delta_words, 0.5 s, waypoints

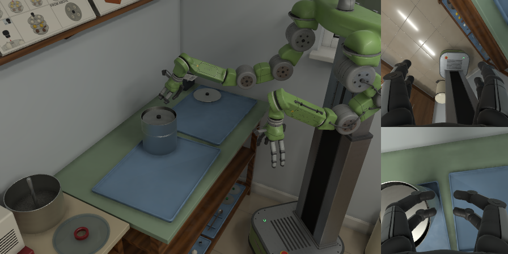R -110 963 1679, -34 91 23, 59 1 81, 31, tips 19 -24 131, 18 24 131, -18 24 131, -18 -24 131. L 337 949 1212, 0 100 0, -27 0 96, 126, tips 18 74 147, 18 -74 147, -18 -74 147, -18 74 147. Base. Camera 1177, 0 56 83, 100 -1 0

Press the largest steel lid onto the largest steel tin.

R right 80 down 49 away 160 cw 16 tipright 1 close 1t500501500i500499500m500500500r500500500 L right 0 B500500500
